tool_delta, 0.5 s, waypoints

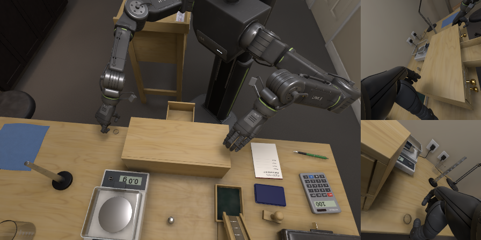R -259 710 381, 0 100 0, -49 0 -87, 20, tips 13 16 91, 14 62 92, 5 36 63, -8 34 55, -18 33 50. L 194 560 276, 0 100 0, 76 0 65, 81, tips 13 10 103, 18 -89 104, 3 -90 105, -11 -90 102, -24 -88 86. Camera 1646, 2 86 50, 100 -2 0

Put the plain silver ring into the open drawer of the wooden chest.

R497500560501501500501t500500500i500500500m500500500r500500500l500500500 L500500500
